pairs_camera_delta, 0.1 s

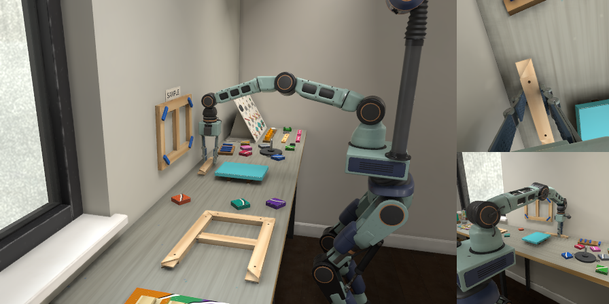R -88 34 1776, -1 96 28, 98 7 -20, 33. Base. Camera 1362, 1 -96 -28

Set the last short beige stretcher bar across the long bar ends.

position x=+0 y=-27 z=-8 rotation rx=+0.0 ry=+0.0 rz=+0.1 grip=-9 | base forward=+0 left=+0 turn_left=+0.0
